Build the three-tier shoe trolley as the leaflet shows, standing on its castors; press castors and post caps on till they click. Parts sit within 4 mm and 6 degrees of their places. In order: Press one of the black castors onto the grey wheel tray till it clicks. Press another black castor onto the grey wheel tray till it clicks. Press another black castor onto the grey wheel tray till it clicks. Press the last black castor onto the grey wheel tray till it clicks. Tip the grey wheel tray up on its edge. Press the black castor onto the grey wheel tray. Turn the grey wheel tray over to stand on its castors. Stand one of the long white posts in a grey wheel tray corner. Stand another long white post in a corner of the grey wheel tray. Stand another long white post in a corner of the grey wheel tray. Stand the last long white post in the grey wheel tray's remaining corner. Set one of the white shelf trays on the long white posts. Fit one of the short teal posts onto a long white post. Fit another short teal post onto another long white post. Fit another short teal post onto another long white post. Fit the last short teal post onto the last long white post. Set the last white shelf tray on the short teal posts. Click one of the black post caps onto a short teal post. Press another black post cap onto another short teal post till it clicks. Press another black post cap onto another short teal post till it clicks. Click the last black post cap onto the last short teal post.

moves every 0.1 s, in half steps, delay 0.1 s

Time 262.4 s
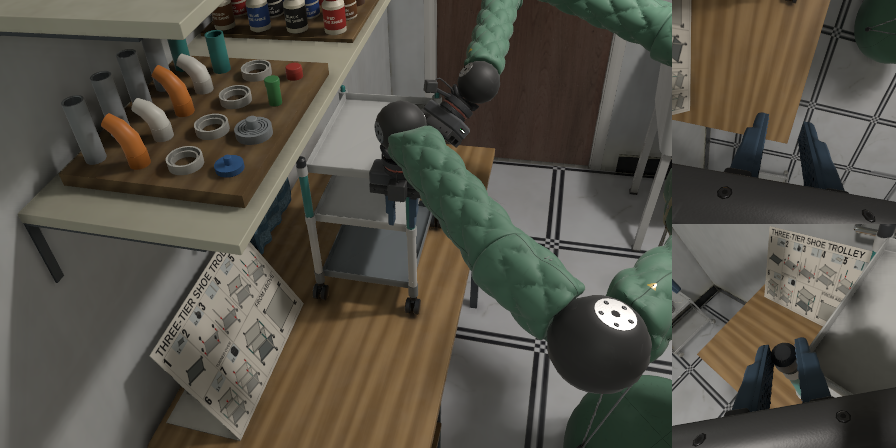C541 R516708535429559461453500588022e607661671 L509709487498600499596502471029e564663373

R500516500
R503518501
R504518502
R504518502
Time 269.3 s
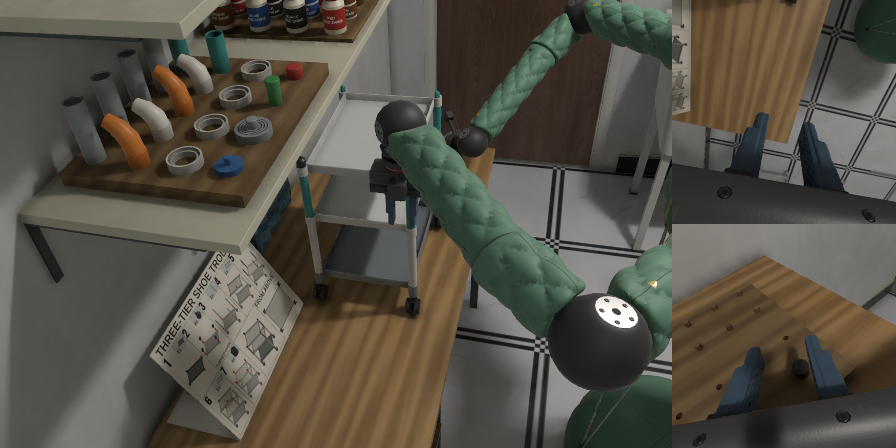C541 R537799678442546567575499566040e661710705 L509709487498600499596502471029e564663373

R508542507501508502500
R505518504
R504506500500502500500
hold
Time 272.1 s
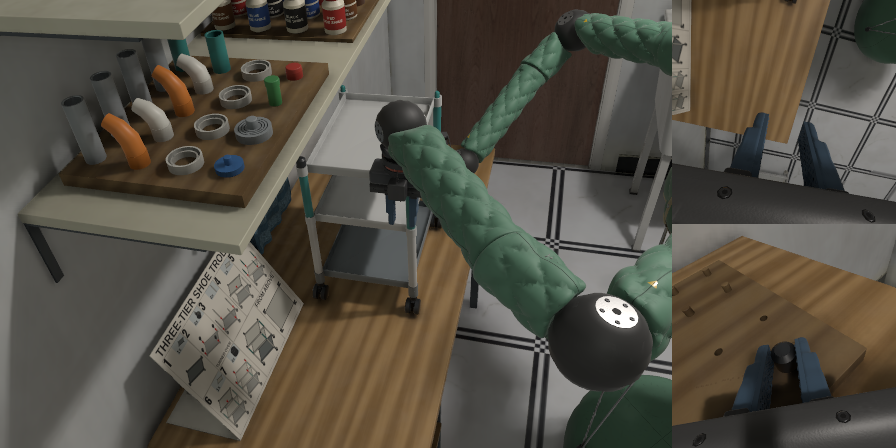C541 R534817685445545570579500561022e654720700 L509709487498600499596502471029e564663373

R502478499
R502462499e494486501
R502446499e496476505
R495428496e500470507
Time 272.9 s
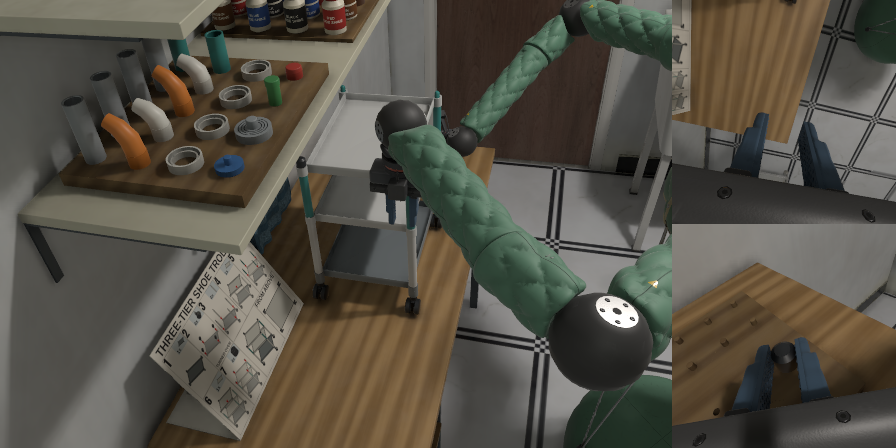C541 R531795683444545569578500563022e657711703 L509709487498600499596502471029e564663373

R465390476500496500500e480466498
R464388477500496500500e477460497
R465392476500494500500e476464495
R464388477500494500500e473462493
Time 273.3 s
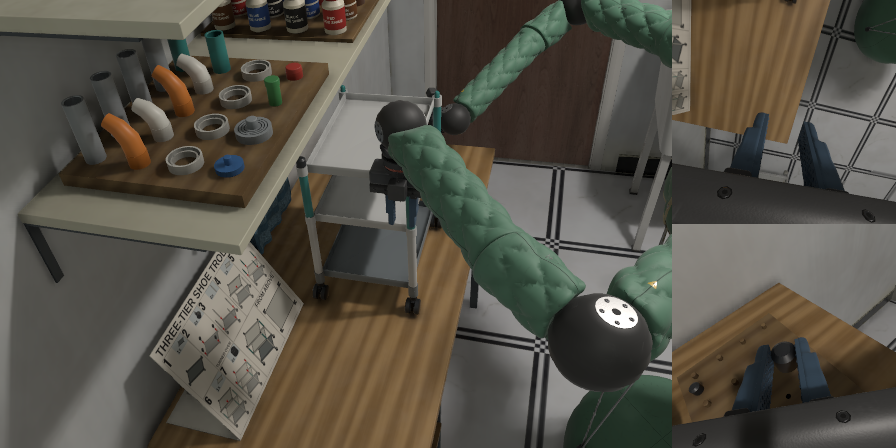C541 R524773678442546567576500565022e656702704 L509709487498600499596501471029e564664373

R464388477500496500500e473462493
R465390476500496500500e469462490
R464390475501494502500e468464489
R465392476501494502500e468462489
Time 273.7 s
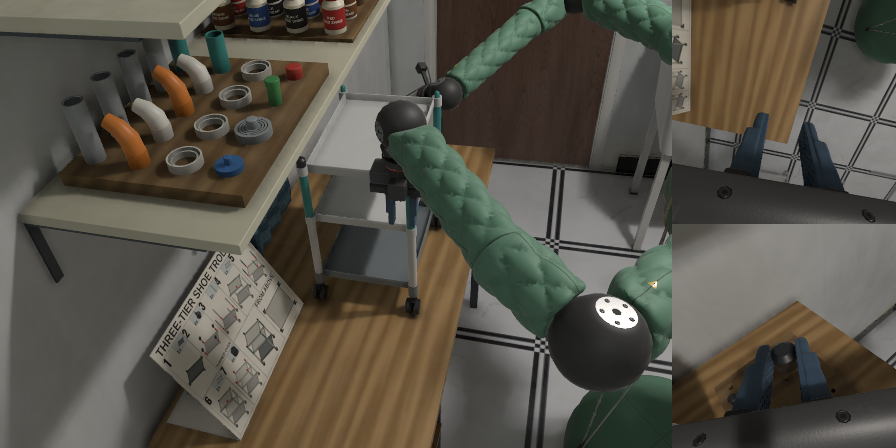C541 R516750673440546565574500568022e653693704 L509709487498600499596502471029e564664373

R465388476500496500500
R465388476500496500500
R466394474500494500500
R462398467e455460478
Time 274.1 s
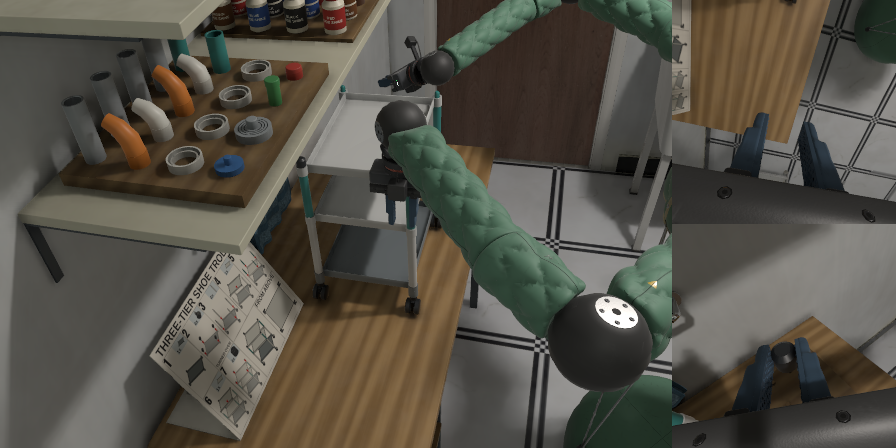C541 R508728668437545563571500570022e649684702 L509709487498600499596502471029e564663373

R460412459500496500500
R455432438500494500500
R453452423500494500500
R448464410501496502500
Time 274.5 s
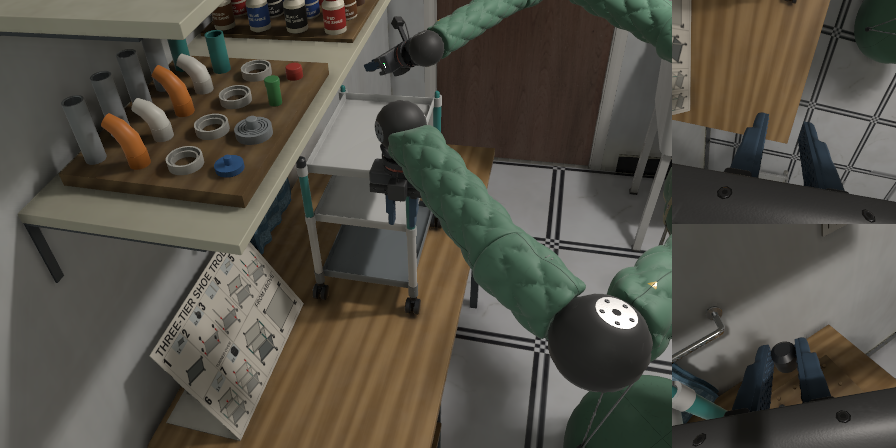C541 R499712657435546561568500573022e640677698 L509709487498600499596502471029e564664373

R447470408501496502500e409488444
R450474411501494502500e417488444
R461478425e429492449
R475484445e447498461
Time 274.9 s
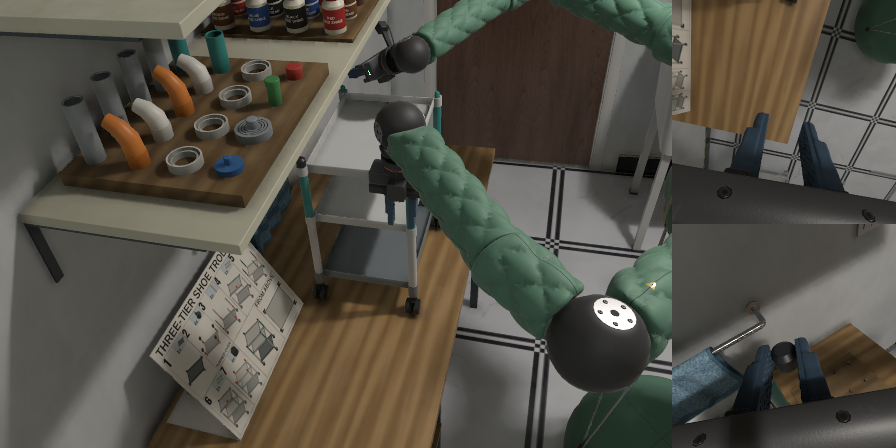C541 R487706639433545559566500575022e625673688 L509709487498600499596501471029e564663373

R486490469498498501500
R495494487
hold
hold
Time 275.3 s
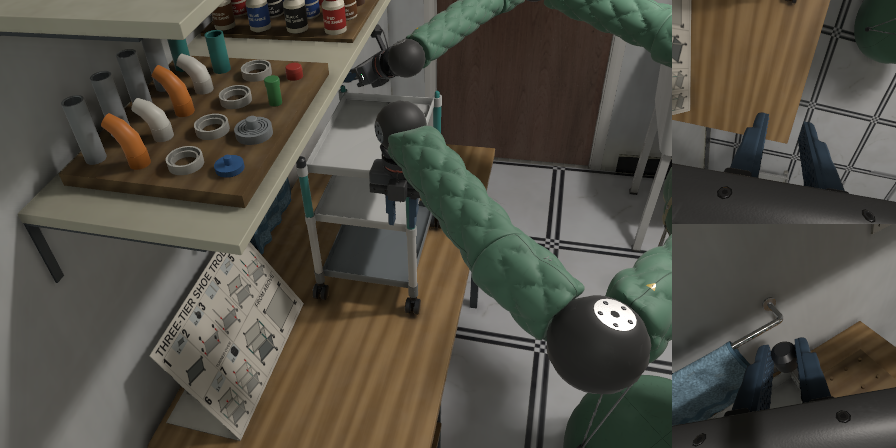C541 R484705633432545558565500576022e618672683 L509709487498600499596502471029e564663373

hold
hold
hold
hold
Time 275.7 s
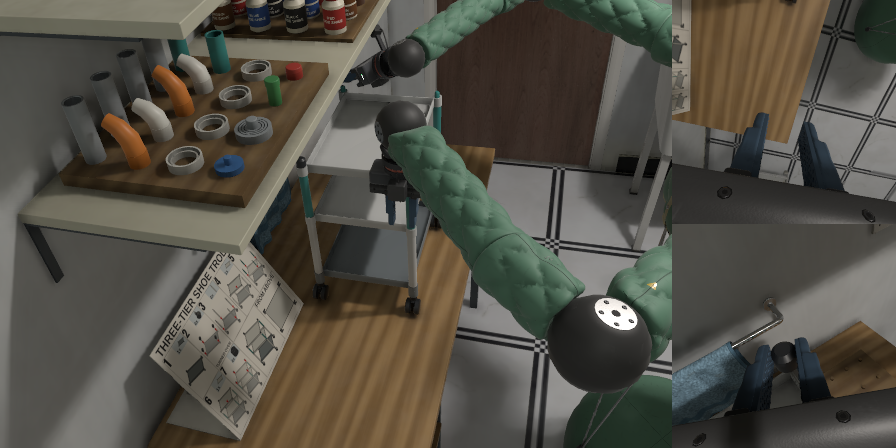C541 R484705633432545558565500576022e618672683 L509709487498600499596502471029e564663373

R506498503
hold
hold
hold
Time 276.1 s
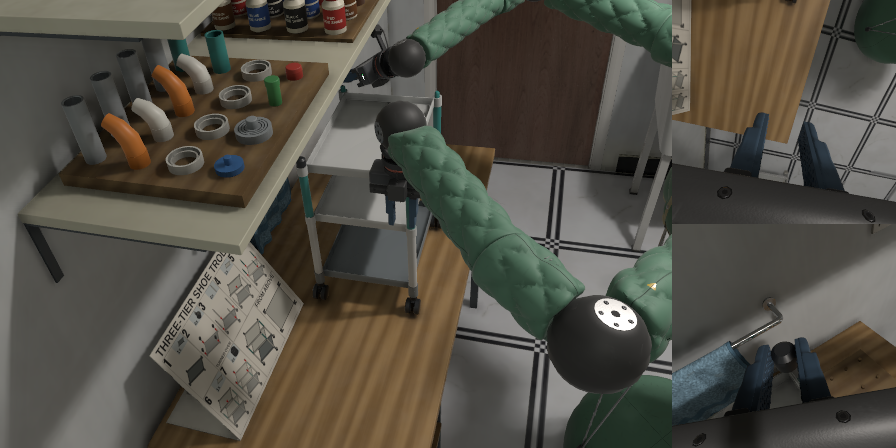C541 R484705633432545558565500576022e618672683 L509709487498600499596502471029e564663373

hold
R498500504
R493502508
R489508513501500497500
R484514516
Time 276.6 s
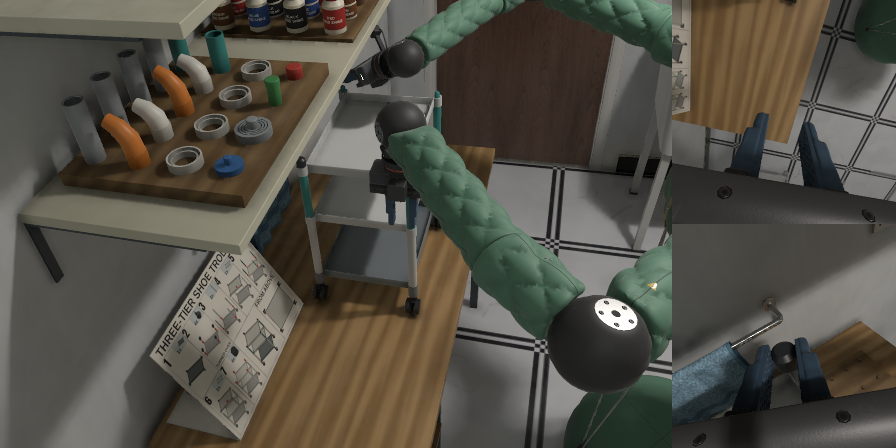C541 R483706633432545558565500576022e618672683 L509709487498600499596502471029e564663373

R487516514500500500500
R492516510
R499516505
R501518502
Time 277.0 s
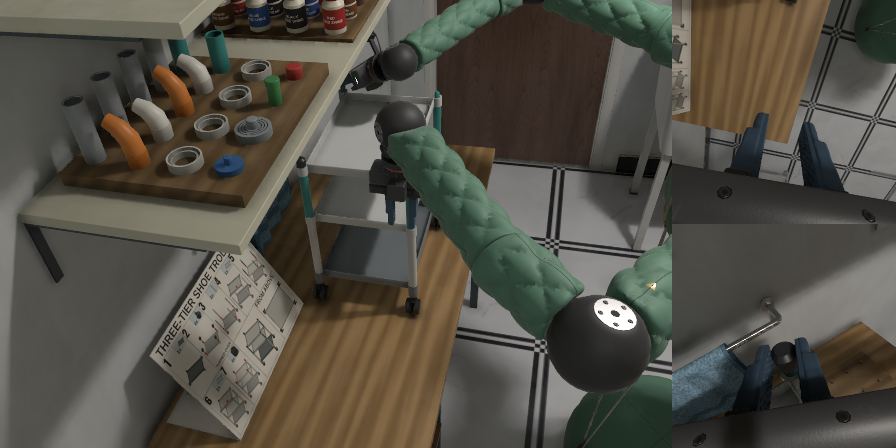C541 R480709636433546558565499576022e617674683 L509709487498600499596501471029e564663373

R503518501
R503518501
R504518502
R504518502
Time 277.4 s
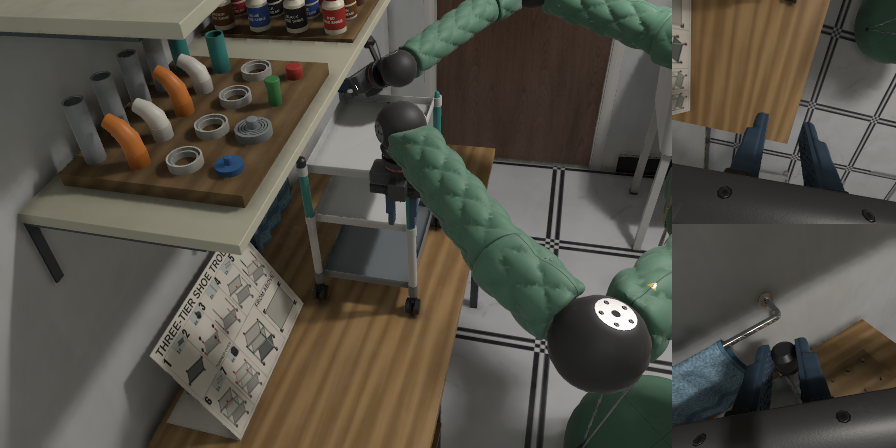C541 R480714636433546558565500576022e617676683 L509709487498600499596502471029e564663373

R504520502
R501522502
hold
R500520504
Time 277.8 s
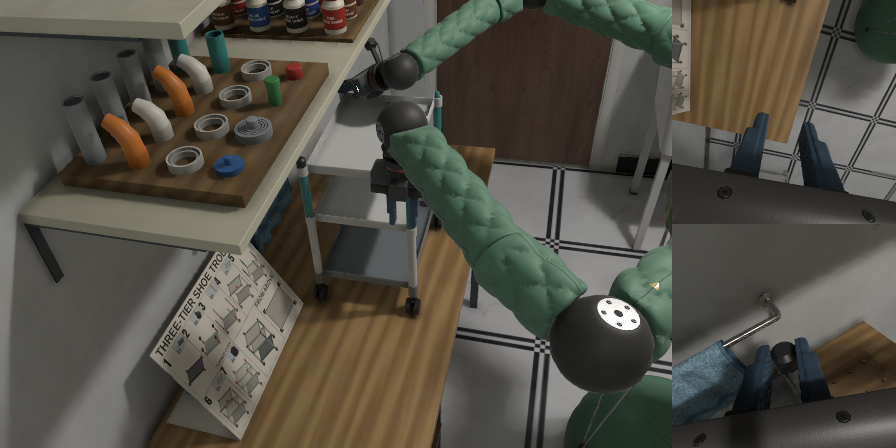C541 R480714636432544559565500576022e616677683 L510709487498600499596502471029e564663373

R502512503
R502502503
hold
R504500502
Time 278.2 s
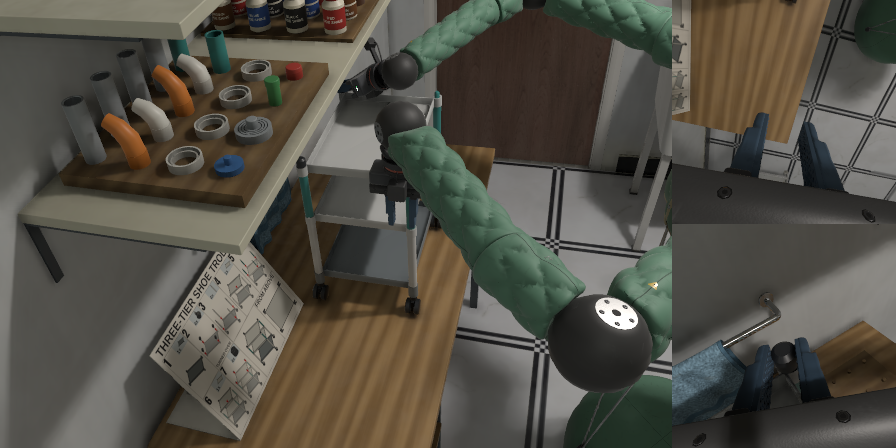C541 R480714636432544558565500576022e616677682 L509710487498600499596501471029e564663374

hold
hold
R505496501500500500500
hold
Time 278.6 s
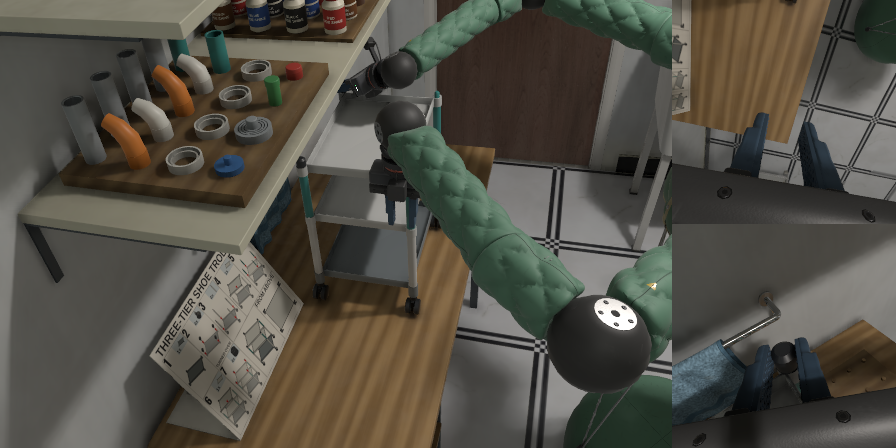C541 R480714636432545558565500576022e617677683 L509709487498600499596502471029e564663373

hold
hold
R504496500500500500518
hold
hold
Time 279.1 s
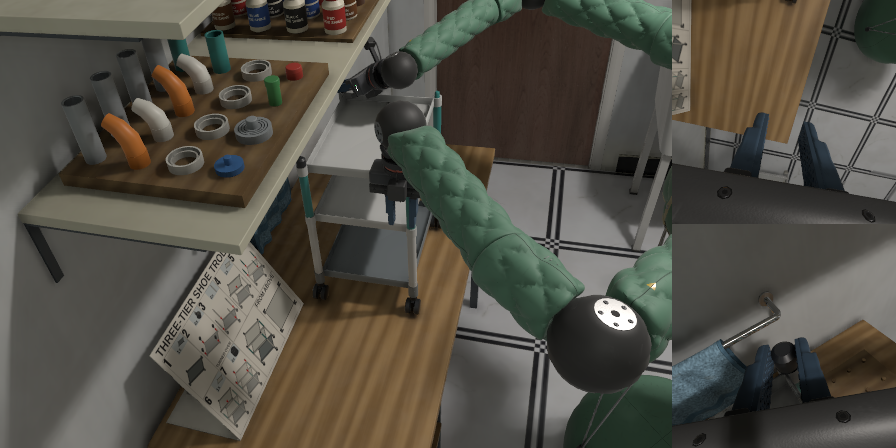C541 R480714636432545558565500576022e617677683 L509709487498600499596502471029e564663373

hold
hold
R506494499
R515490494499500498500
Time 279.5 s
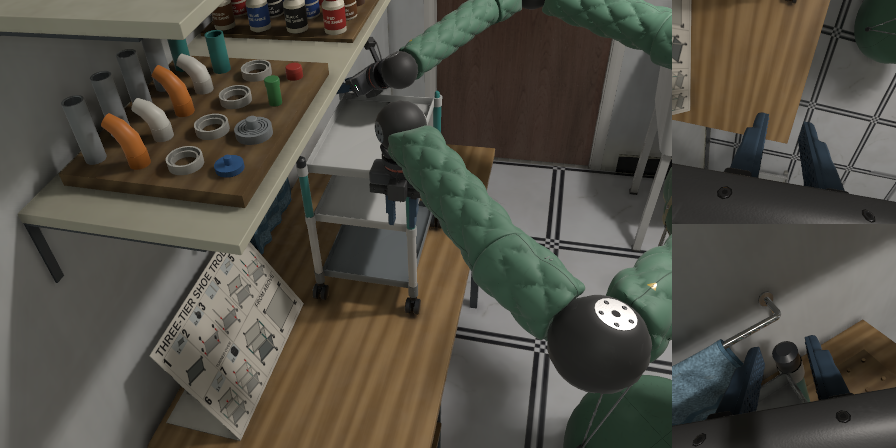C541 R480714636432545558565500576040e617677683 L509709487498600499596502471029e564663373

R526482489
R537472488499498498500
R545470506499496498500
R551474533499492498500
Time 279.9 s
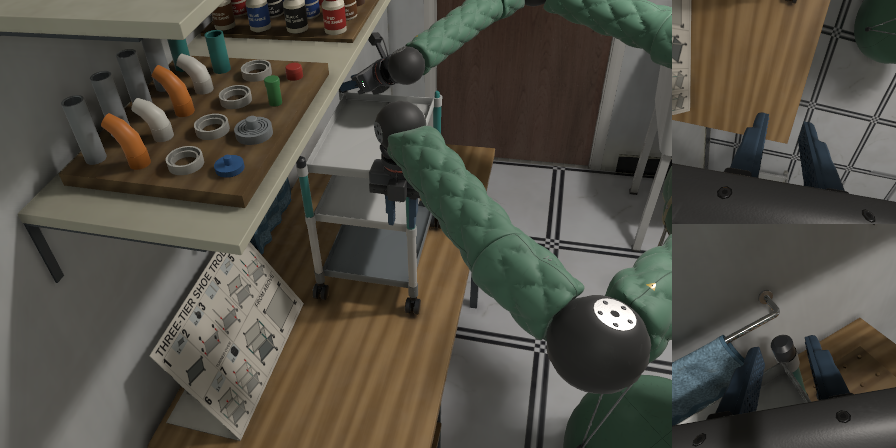C541 R485710633432546557564499577040e618675684 L509709487498600499596501471029e564663373

R549486564498490497500
R543496586497488495500
R534516587497486495500e572514544
R522538570498484497500e556520532
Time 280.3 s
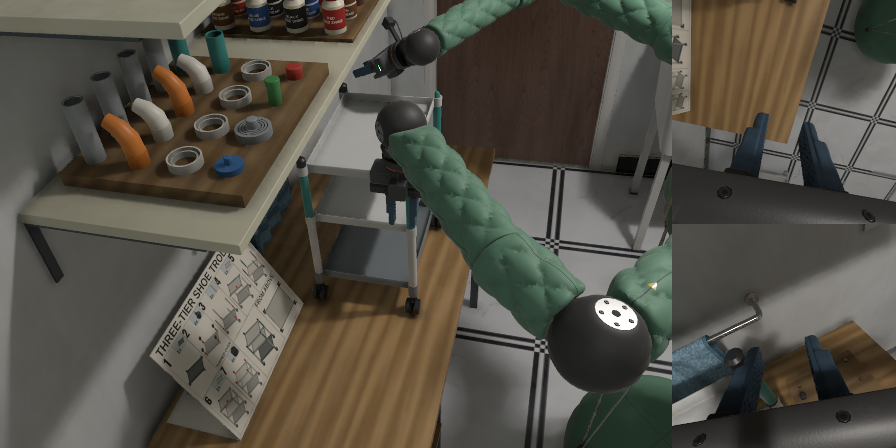C541 R494708647429549552558499581040e633675693 L509709487498600499596502471029e564663373

R506564545498484497500
R492586523497484495500
R483604507497484495500
R480610502498484497500
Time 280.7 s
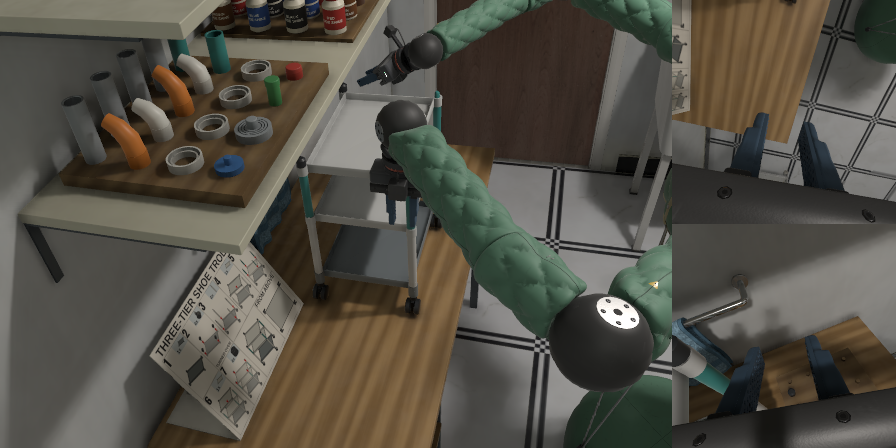C541 R494723655426552542548499587040e642680699 L509709487498600499596502471029e564664373

R480610502499486498500e479546491
R483610503498486497500
R482608501498484497500
R482608501499484498500
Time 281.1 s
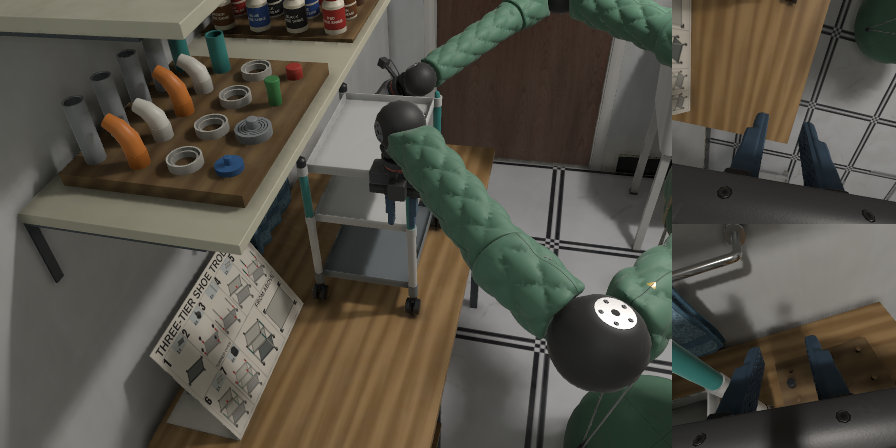C541 R490747656423554534539499592040e641689699 L509709487498600499596502471029e564664373

R482612501499484498500
R480612502499484498500
R480612502499484498500e469548479
R481610499498484497500
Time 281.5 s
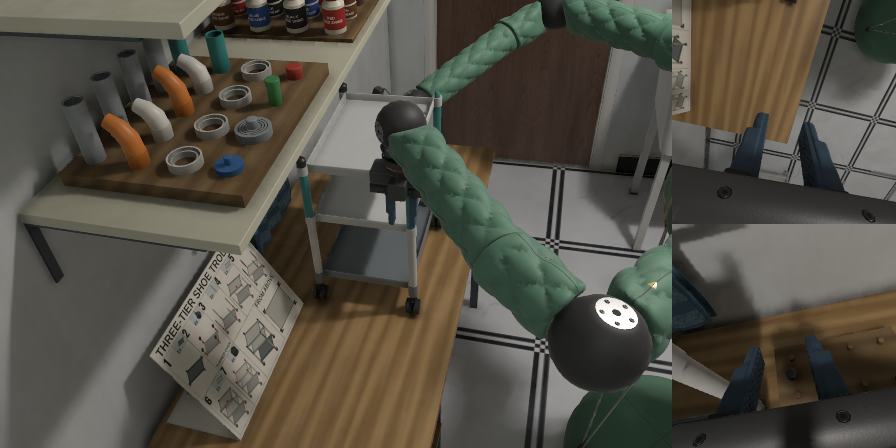C541 R485770656421556524528498596040e638700697 L509709487498600499596502471029e564664373

R481612499498484497500
R482608501497484499500
R482602501497486499500
R486586504499488498500
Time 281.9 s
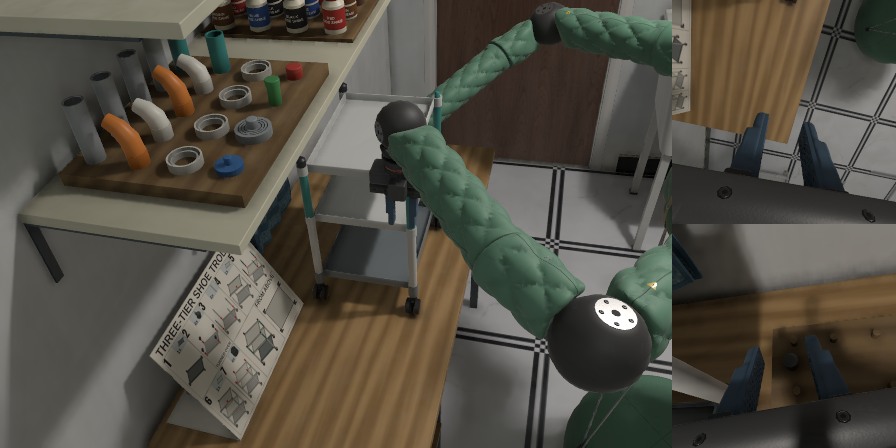C541 R480794656420558514517500599040e634710693 L509709487498600499596502471029e564664373

R491562501499490498500
R497540502500494500500
R500518500
hold
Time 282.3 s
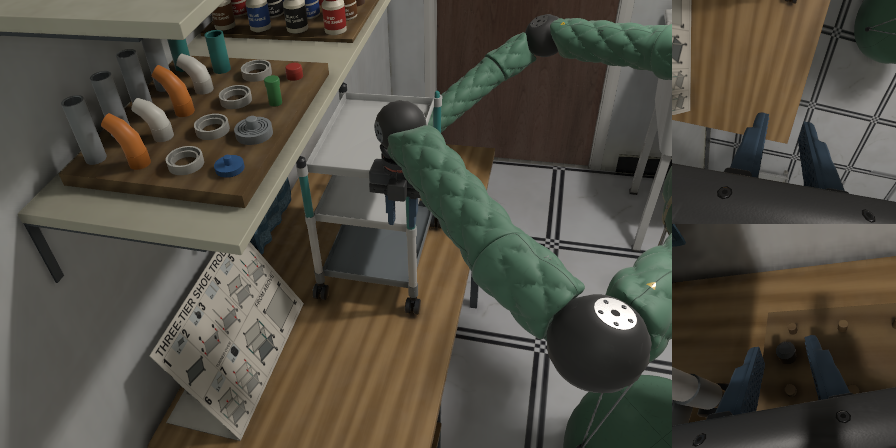C541 R478807657419558509511500599040e631717689 L509709487498600499596502471029e564664373

R503496501500500500500
hold
hold
R497506499
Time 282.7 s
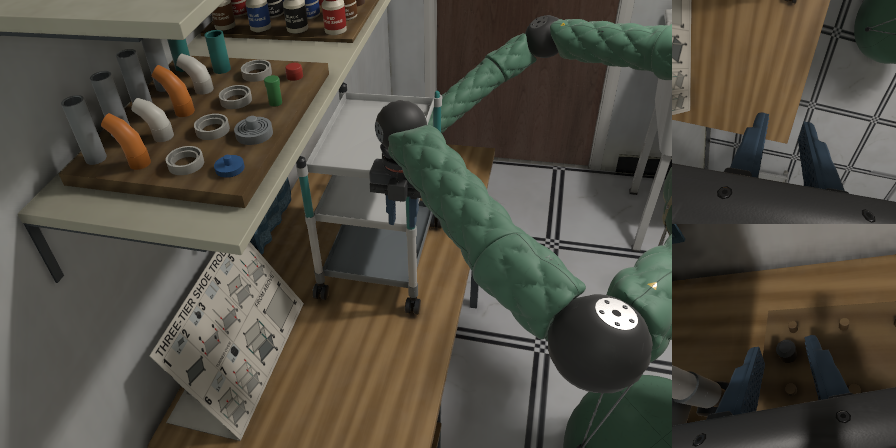C541 R478807657419558509511500599040e630717689 L509709487498600499596502471029e564664373

R491514501
R484528500
R480536502
R480538502
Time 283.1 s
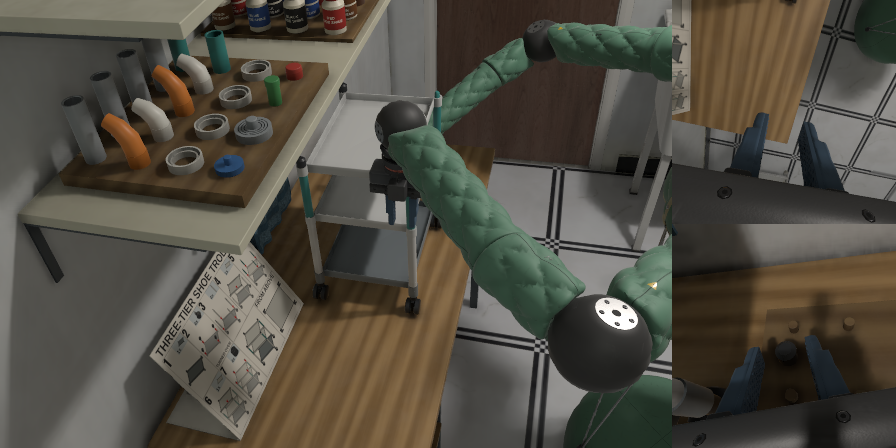C541 R475811657419558509511500599040e628720687 L509709487498600499596502471029e564664373

R485530502
R490516503
R497508499
hold
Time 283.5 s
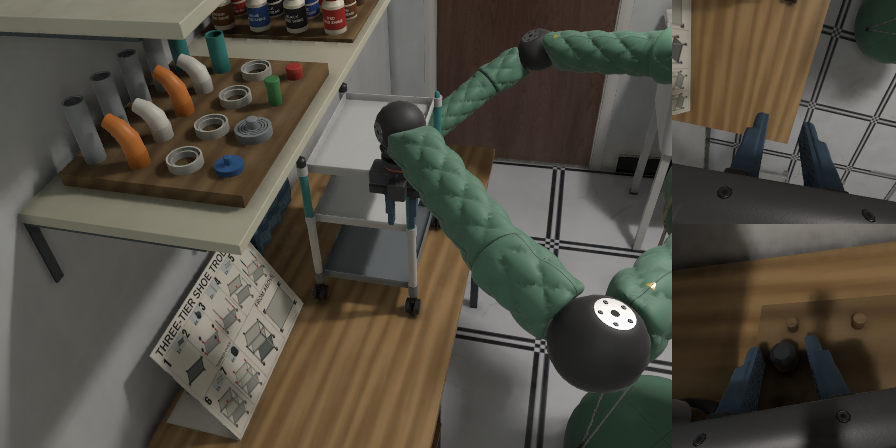C541 R472817657419558509511500599040e625724683 L509709487498600499596501471029e564664373

R503500501
hold
R503498501500500500460
hold
hold
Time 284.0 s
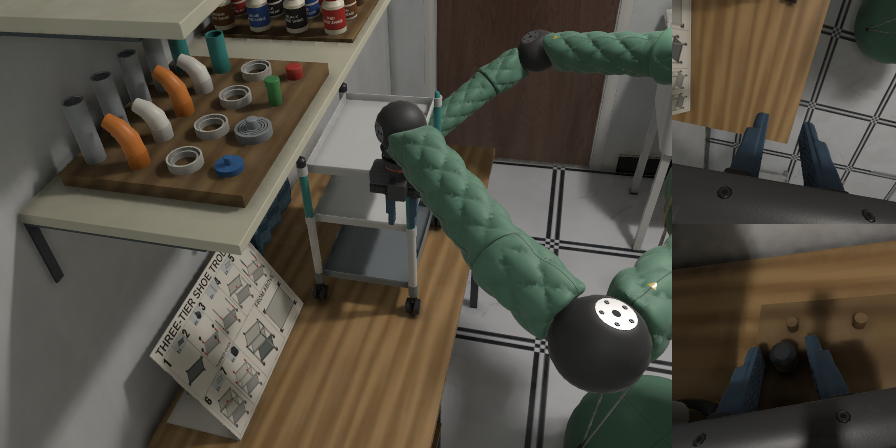C541 R472818657419558509511500599040e624725683 L509709487498600499596502471029e564664373

hold
hold
hold
R503494501
R503486501
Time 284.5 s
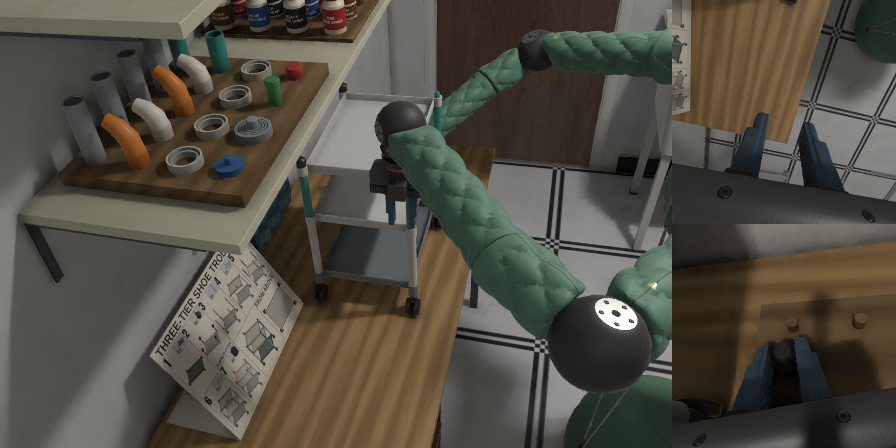C541 R472818657419558509511500599022e624725683 L509709487498600499596502471029e564664373

R503472501
R503454501
R509438499
R520424495500498500500
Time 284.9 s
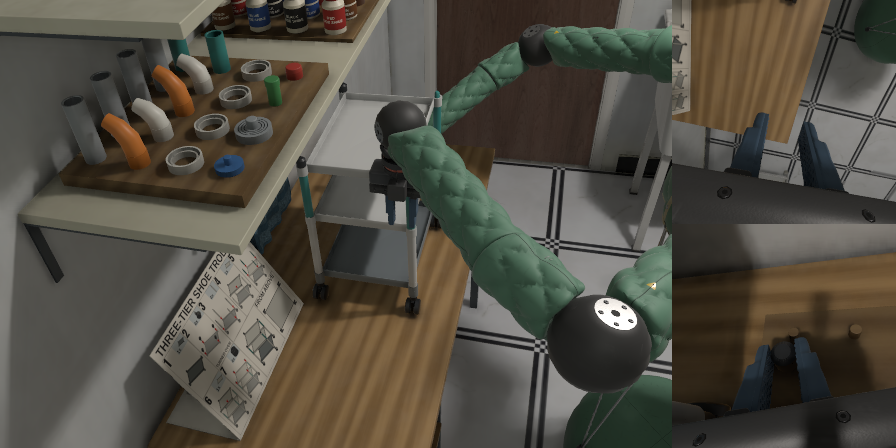C541 R472811657419558509511500599022e625721684 L509709487498600499596501471029e564664373

R537416492500496500500
R550410487
R564406486497496499500
R569408483497494499500
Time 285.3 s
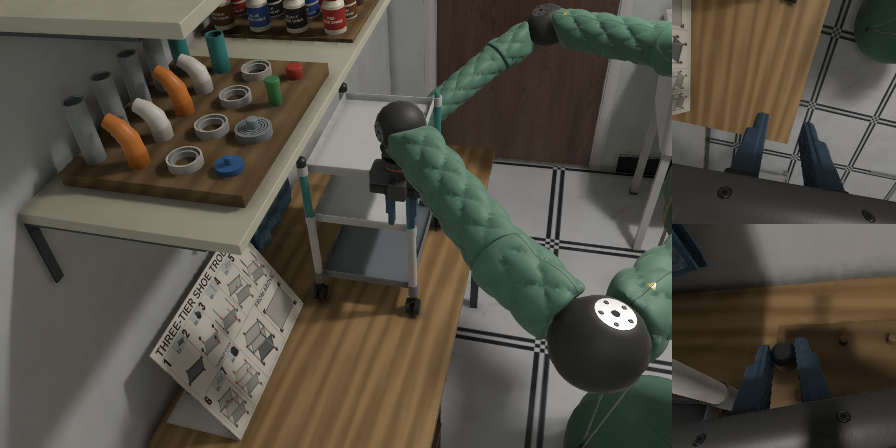C541 R480794655419558508509500600022e631710692 L509709487498600499596502471029e564664373

R573404483500494500500
R572408481500494500500
R573406483500494500500
R572406481
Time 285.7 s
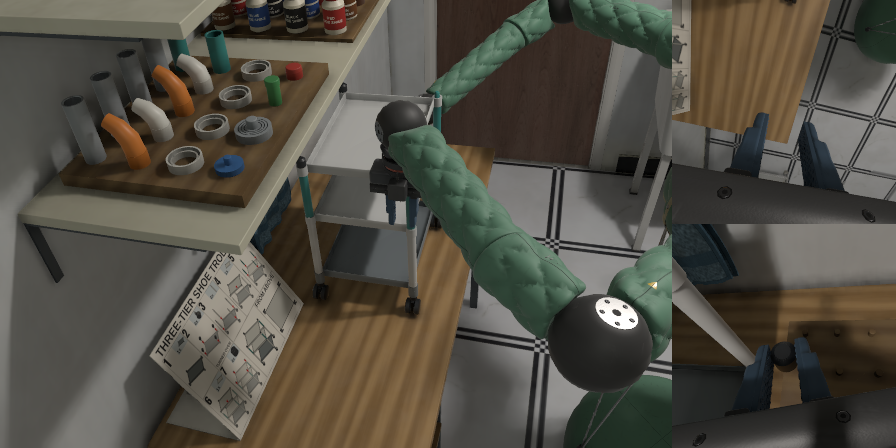C541 R494775651419558504506500600022e644698700 L509709487498600499596502471029e564664373

R572404481499496498500
R572406481499494498500
R572404481500494500500
R572406481500494500500
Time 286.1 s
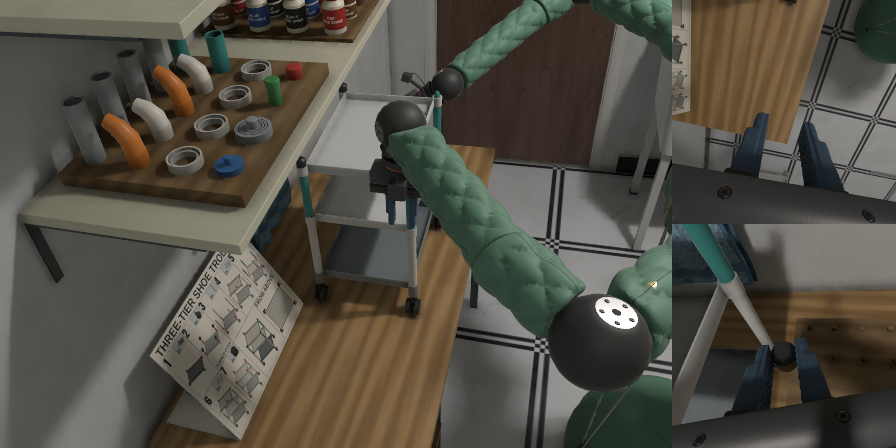C541 R509755648419558502502500600022e658687706 L509709487498600499596502471029e564664373

R573404483500494500500e556454513
R573408483499494498500
R572406481499496498500
R572404481500496500500
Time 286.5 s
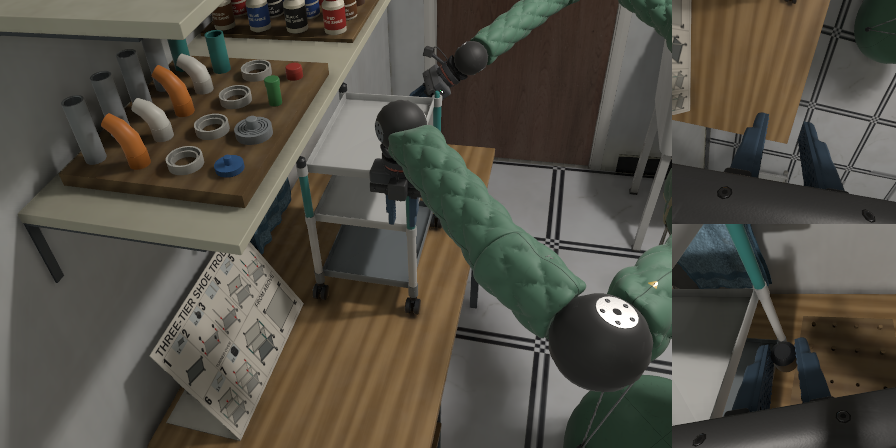C541 R524736644419558499498500600022e673679709 L509709487498600499596502471029e564664373

R570406478500494500500
R566410471500494500500
R556418458500494500500
R547428438e498472497
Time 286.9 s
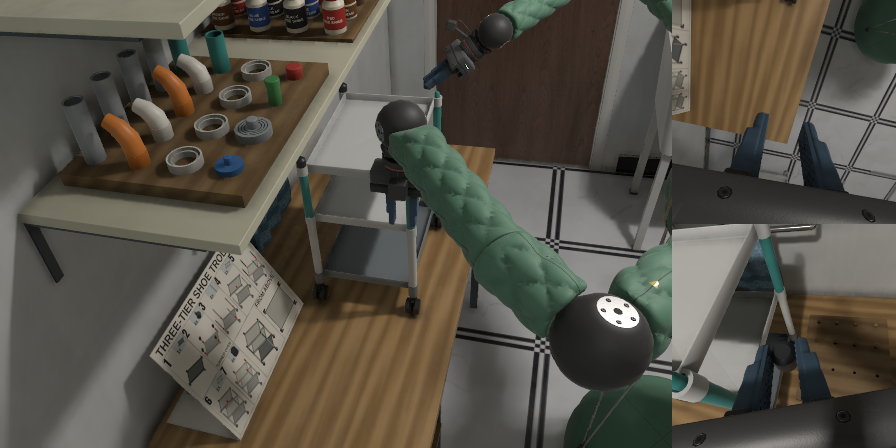C541 R538718639419558496495500600022e686674711 L509709487498600499596502471029e564664373

R533442421500496500500e470466492
R520456414500496500500
R512470426499496498500
R507478445
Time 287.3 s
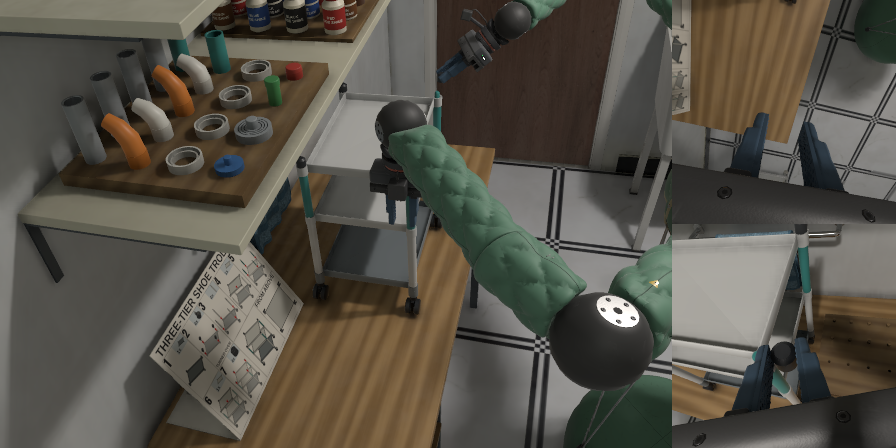C541 R544707623419558493492500600022e685668710 L509709487498600499596501471029e564664373

R508486470500498500500
R506492487
hold
hold
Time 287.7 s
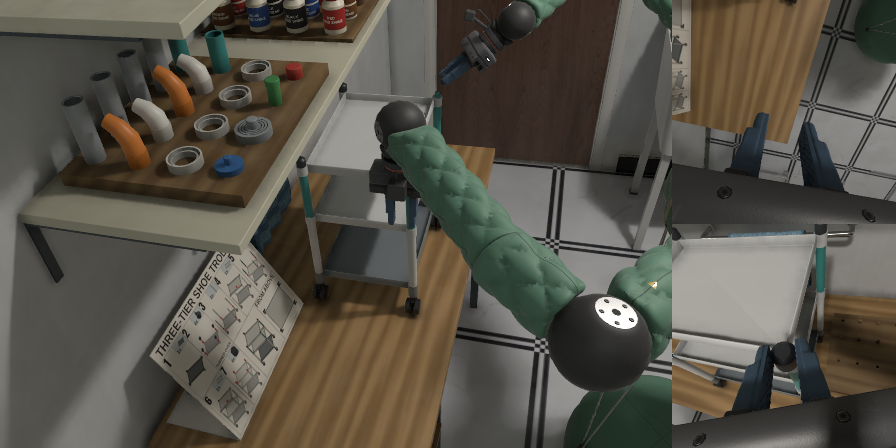C541 R545705617419558493491500600022e680666709 L509709487498600499596502471029e564664373

hold
R497502499
R492504498
R485510497
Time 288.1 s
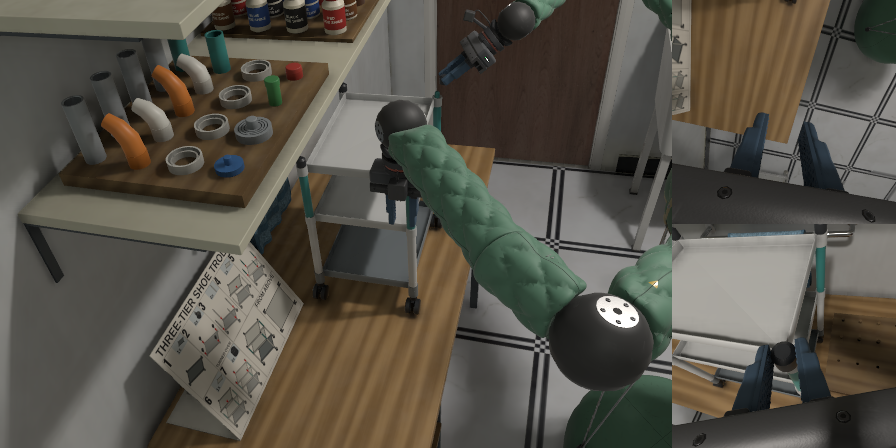C541 R544706618419559493491500600022e680666709 L509709487498600499596502471029e564664373

R480514498
R485516497
R492516498
R497518499
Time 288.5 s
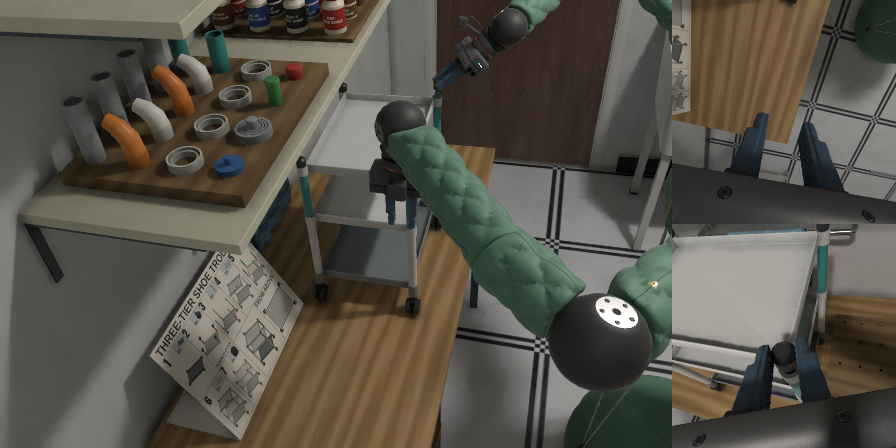C541 R540709617419559493491500600022e676666708 L509709487498600499596501471029e564664373

R502518499
R503516501
R503518501
R503520501
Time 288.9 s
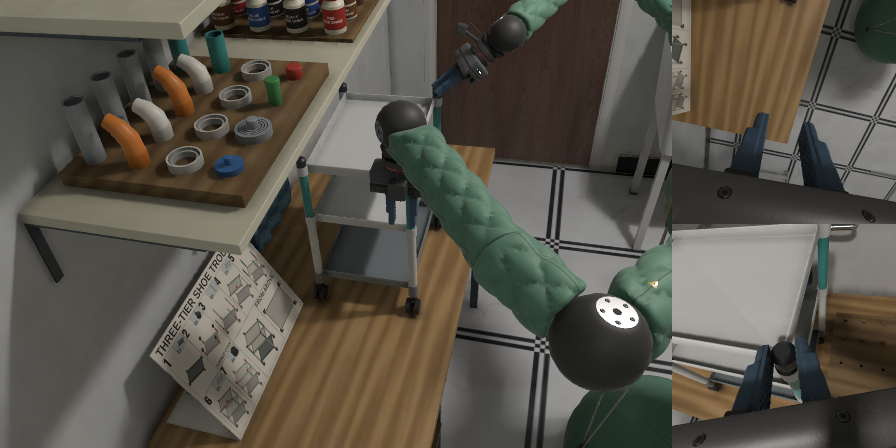C541 R540713617419558493491500600022e675668708 L509709487498600499596502471029e564664373

R502518499
R503520501
R501520502
hold
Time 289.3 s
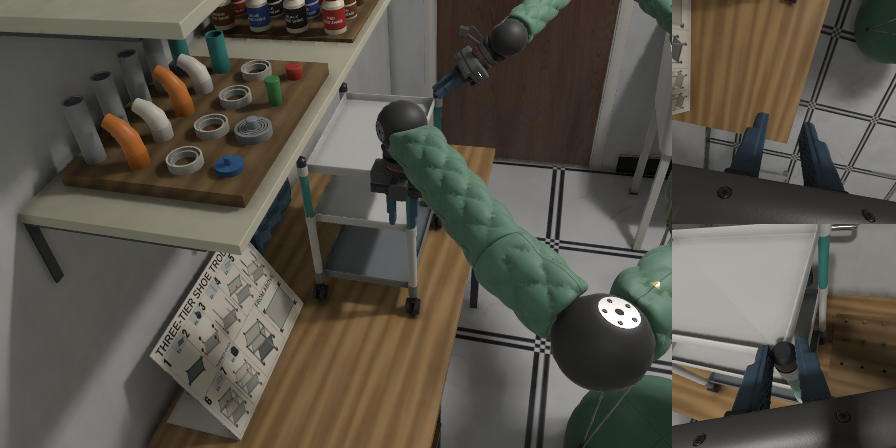C541 R540714617418557493491500600022e675670709 L510709487498600499596502471029e564663373

hold
R499510503
R501502502e485490495
R500500500e486490496
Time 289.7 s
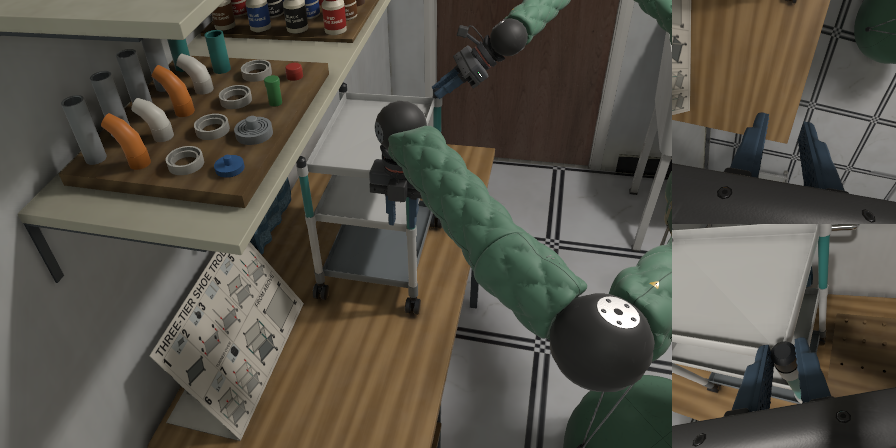C541 R540714617418557492491500600022e675670709 L509709487498600499596501471029e564664374

Re486494496
R504500500500500500500
hold
hold
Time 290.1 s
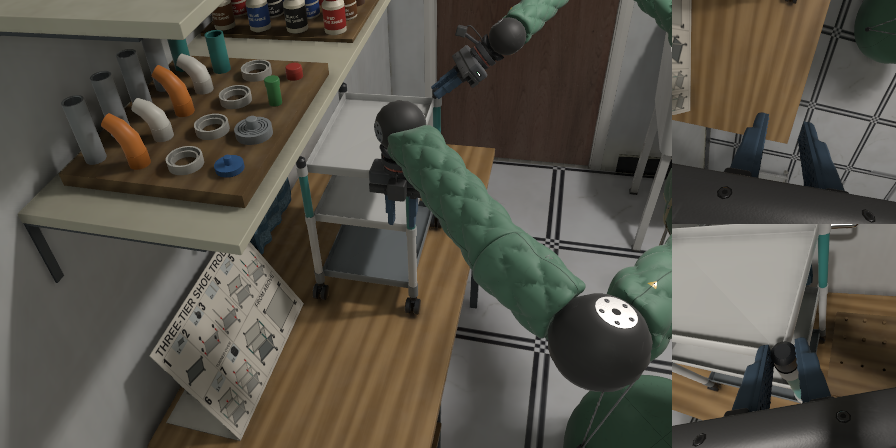C541 R540714617419558492491500600022e675669708 L509709487498600499596501471029e564664373

hold
R503500501500500500518
hold
hold
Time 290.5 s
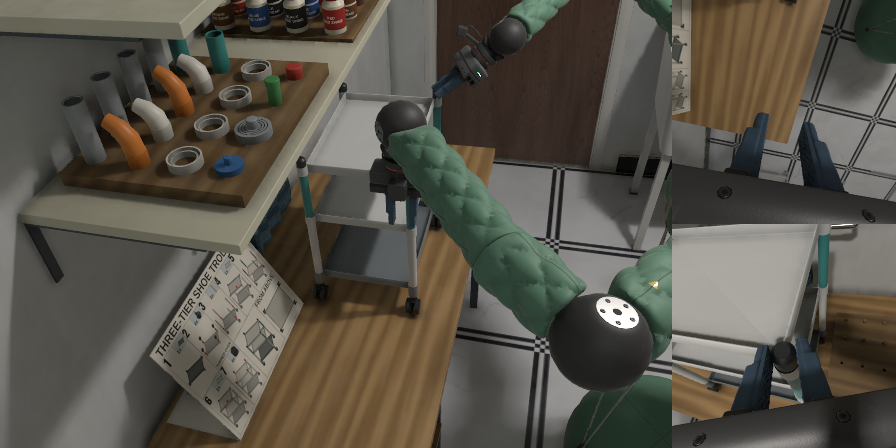C541 R540715617419558492491500600034e675669709 L509709487498600499596502471029e564664373

hold
hold
R509490499
R516484500
R528472504
